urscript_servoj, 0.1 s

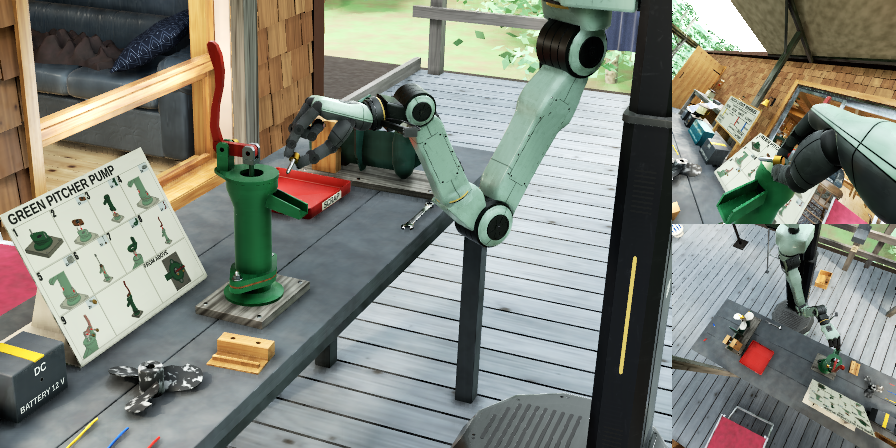R joints -56 25 127 -12 -69 11, 469 524 1095, 47 56 -68, 55 42 72, 4, tips 20 38 148, 22 69 150, 8 54 76, -13 51 67. Torso joints 515. Base. Camera -402 2272 1761, 38 -84 -38, -91 -41 1
servoj([-0.9693, 0.4371, 2.2169, -0.2032, -1.2016, 0.2004])
rq_move(246)
set_thumb([0.020, 0.038, 0.148])
set_index([0.022, 0.069, 0.150])
set_middle([0.008, 0.054, 0.076])
set_ring([-0.013, 0.051, 0.067])
set_torso([0.515])
set_base([0.000, 0.000, 0.0000])

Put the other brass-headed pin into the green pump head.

servoj([-0.8965, 0.3721, 2.2895, -0.1721, -1.1129, 0.3091])
rq_move(255)
set_thumb([0.023, 0.055, 0.143])
set_index([0.024, 0.054, 0.144])
set_middle([0.008, 0.053, 0.077])
